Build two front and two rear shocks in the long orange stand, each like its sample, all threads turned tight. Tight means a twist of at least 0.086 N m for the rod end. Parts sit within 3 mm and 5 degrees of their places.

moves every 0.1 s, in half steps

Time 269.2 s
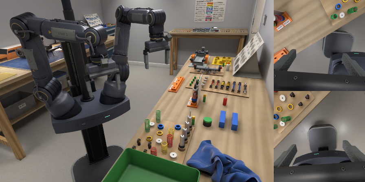C527 R461588419500600500411500455110e387519443 L521581473500600500411500454110e480522540

R498498501 L498498501
B503499505
B509498518
B518497536
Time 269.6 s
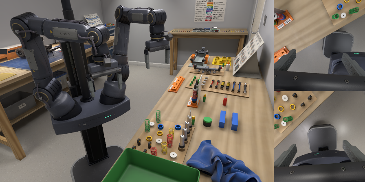C527 R465587419500600500413500451110e389519441 L523581475500600500413500451110e480522540

B526496550
B532495559
B533495563
R498500500 B532495563
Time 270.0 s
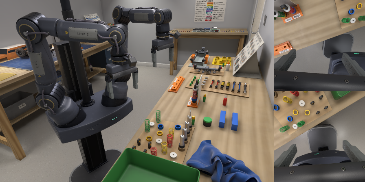C527 R484588416500600500423500436110e404519425 L531581482500600500423500436110e477522538

B528495556
B522496543
B514497527
B506499511
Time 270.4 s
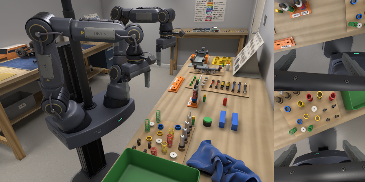C527 R496588417499600500431500428110e418519415 L535581487500600500431500428110e474522537

hold
hold
hold
L498500498
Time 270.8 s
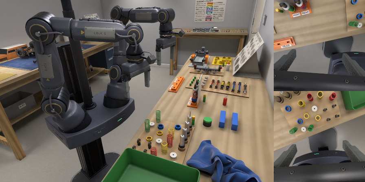C527 R496588417500600500431500428110e418519415 L535581488500600500431500428110e474522537

hold
hold
R494498498 L496498498
R484498490 L492500486
R468500477500502498500 L487504470500498500500
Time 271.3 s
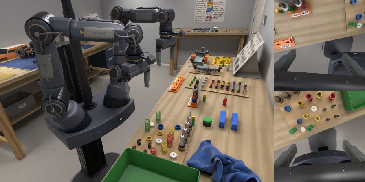C527 R494588416500600500431500428110e417518415 L534581486500600500431500428110e474522537

R449500463500504498500 L479506450502496502500
R433498451500508500500 L473506433502494502500
R423498445500510500500 L471508423502492502500
R421500443500512500500 L471510423502490504500
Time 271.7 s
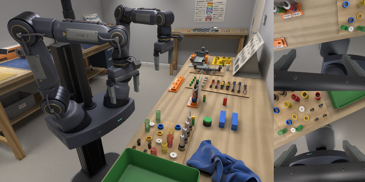C527 R481588406500600500427500432110e404517411 L530583473498600502434500425110e481521532

R419500442500512500500 L471510421504490504500
R419498442500512500500 L471510423504490504500
R421498442500512502500 L471510423502490504500
R423498443500512502500 L471508425502490504500
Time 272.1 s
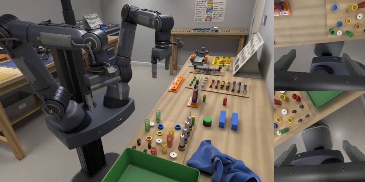C527 R464588393501600500421501439110e388519410 L524585455495600504440500420110e491520522

R421500442500512500500 L471510423502490504500
R421500444498514500500 L471510425502490504500
R423498445498514502500 L471510425502490504500
R421498442500512502500 L471510423500490504500
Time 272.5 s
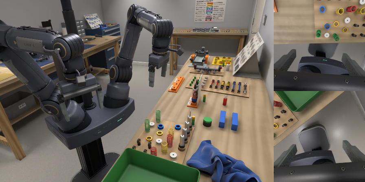C527 R447588380500600500415500447110e375521411 L518588438491599506447501415110e500521509

R421498442500512500500 L471510423500492504500
R421498444500512500500 L471508425502492504500
R421500444500512500500 L473508427502492504500
R423500445498512502500 L477508436500492502500
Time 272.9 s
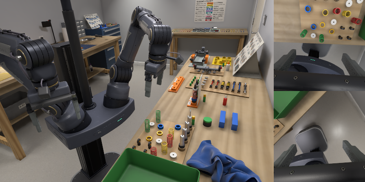C527 R430588367501600501411501455110e367523414 L512590421488599507453501412110e505524494

R427498449498510502500 L483506454
R433498455500508500500e488504504 L489504472
R453498467 L494502488
R470498479
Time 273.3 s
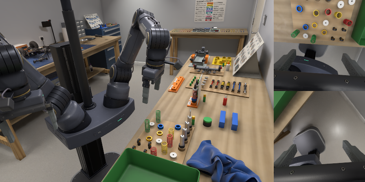C527 R416588357501600501408501460110e364524416 L509591413487599507454500411110e506525487

R486498492 L502498504
hold
hold
hold
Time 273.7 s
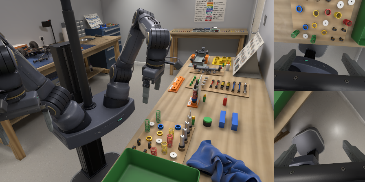C527 R414588355500600500408501460110e364524416 L509591414487599507454500411110e506525487

hold
hold
R500498506 L500498504
hold
R500498504 L500498504
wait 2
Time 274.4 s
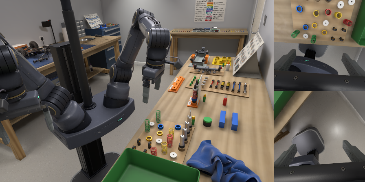C527 R414588356500600500408501460110e364524416 L509591414487599507454500411110e506525487

L496516502500500500460
L492540498500500498460
L490566494498500494460
L488586492494500492460
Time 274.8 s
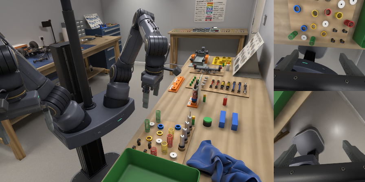C527 R414588356500600500408501460110e364524416 L508600413489599506454501411090e507526486

L488600492494500490460
L488602492494498490463
L488598492494498490500
L488588492494500490500
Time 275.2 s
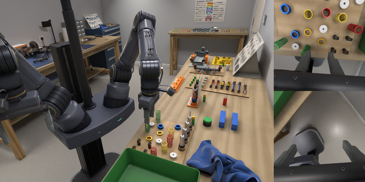C527 R414588356500600500408501460110e364524416 L505622410497600502455501411039e508528479

L492562496
L498538502496500498500
L500516504
L500504502
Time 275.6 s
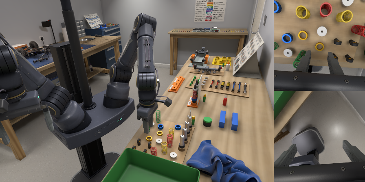C527 R414588356500600500408501460110e364524416 L505632410500600500455500411039e508530475

hold
hold
L500512502
L500528502
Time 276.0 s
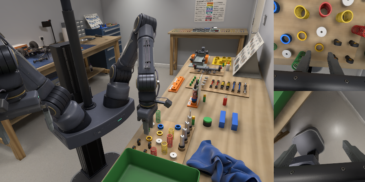C527 R414588356500600500408501460110e364524416 L505634410499600500455500411039e508530474

L500542504e512518478
L500550502e512520474
L500542502e508518476
L500528502e504512484
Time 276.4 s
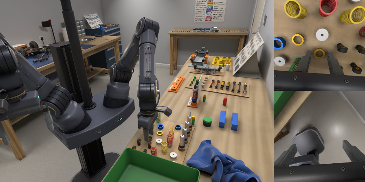C527 R414588356500600500408501460110e364524416 L505644410499600500455500411039e510534469

L500516504e502508490
L498508502e502504494
L500502502e502502496
Le500502498
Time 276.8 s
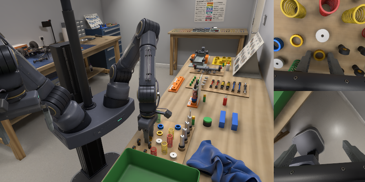C527 R414588356500600500408501460110e364524416 L505646410499600500455500411039e511535468

hold
L500498502500500498494
hold
L498500504500500500500
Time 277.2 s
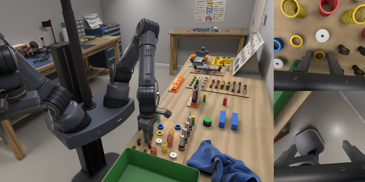C527 R414588356500600500408501460110e364524416 L505646410500600500455500411039e510535468

L500500504
L500498502500500500494
hold
L500498502500500500494
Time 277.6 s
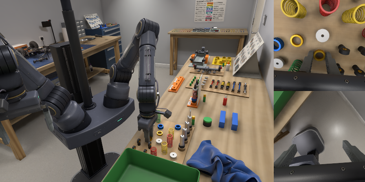C527 R414588356500600500408501460110e364524416 L505646410500600500455500411028e510535468

L500500502
L500500502500500500494
hold
hold
L500482502
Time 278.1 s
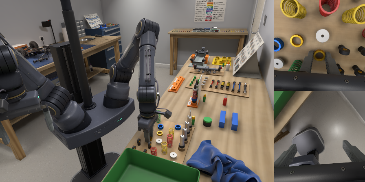C527 R414588356500600500408501460110e364524416 L505646410500600501455501411028e510535468

L500460502
L502434500
L506418498
L518406492
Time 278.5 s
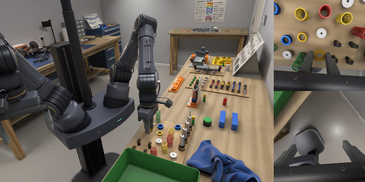C527 R414588356500600500408501460110e364524416 L506631409500600500455500411028e508531474

L530404487
L548418477
L563440469
L579468461
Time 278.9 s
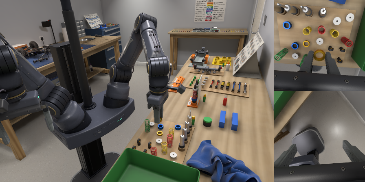C527 R414588356500600500408501460110e364524416 L518615403500600500455500411028e509530477

L587486458e533536465
L585496460
L573500465
L552500475
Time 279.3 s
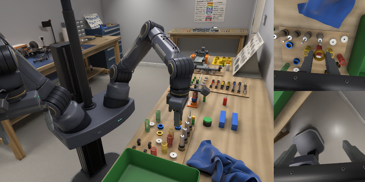C527 R414588356500600500408501460110e364524416 L535614394500600501455501411028e515538469

L532498487
L516498494
hold
hold
hold
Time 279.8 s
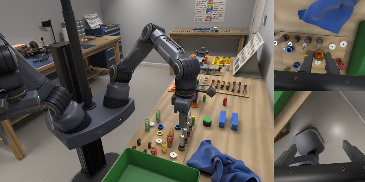C527 R414588356500600500408501460110e364524416 L538614392500600500455500411028e516540466

hold
L498514504
L498532504
L498546502
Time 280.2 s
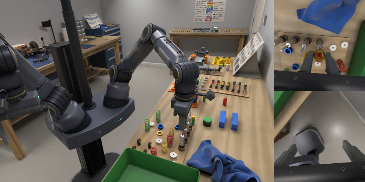C527 R414588356500600500408501460110e364524416 L538619393500600500455500411028e517541466

L498552502
L500546502498500500500
L500536504
L500532504
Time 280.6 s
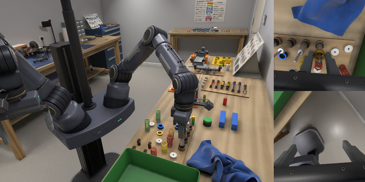C527 R414588356500600500408501460110e364524416 L538628393500600500455500411028e518543464

L500534502
L500540502
L498544502
L498532502
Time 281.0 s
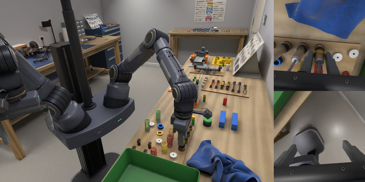C527 R414588356500600500408501460110e364524416 L538638393500600500455500411028e520546462

L500516502
L500506502
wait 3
L500498502500500500510
L500498502500500500507
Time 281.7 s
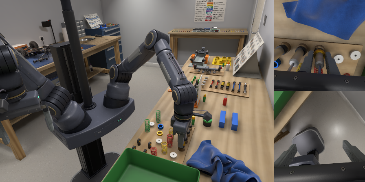C527 R414588356500600500408501460110e364524416 L538639392500600500455500411028e520547462

hold
hold
hold
hold
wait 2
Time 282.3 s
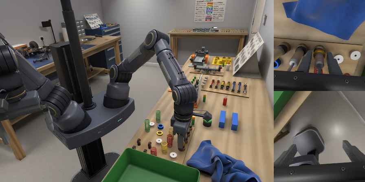C527 R414588356500600500408501460110e364524416 L538639392500600500455500411035e520547462

L500484502
L502472502
L502472502
L500482502
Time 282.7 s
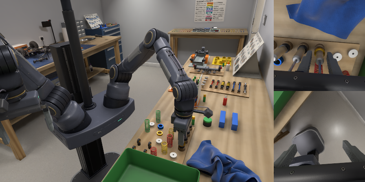C527 R414588356500600500408501460110e364524416 L538635393500600500455500411035e520546463

L498490502
hold
hold
L500500502500500500465
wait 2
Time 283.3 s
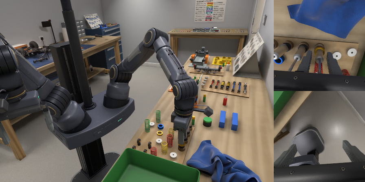C527 R414588356500600500408501460110e364524416 L538634392500600500455500411035e519545463

hold
hold
hold
hold
hold
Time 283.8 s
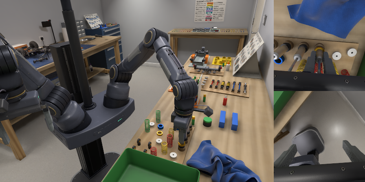C527 R414588356500600500408501460110e364524416 L538634392500600500455500411016e519545463

L500480502
L500460502
L498432502
L500414502e492482516
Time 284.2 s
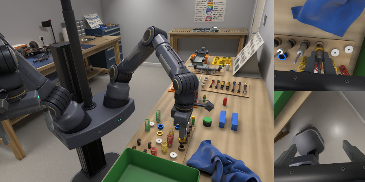C527 R414588356500600500408501460110e364524416 L538626392500600500455500411016e518543464

L500406502
L500408504
L498426504
L502448510
